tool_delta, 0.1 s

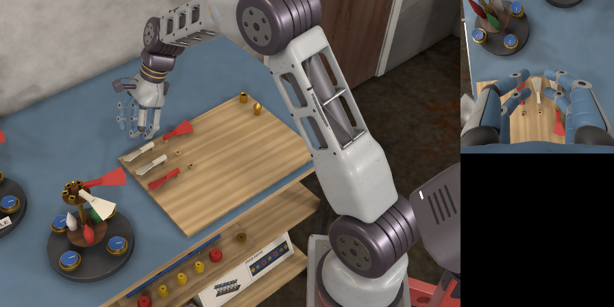R -229 936 959, -36 90 -24, -56 0 83, 22, tips 19 -19 146, 18 19 147, -18 19 147, -18 -19 146. Camera 1906, 0 73 69, 100 0 0

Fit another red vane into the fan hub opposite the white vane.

R452526513502500496499i500500500m500500500r500500500
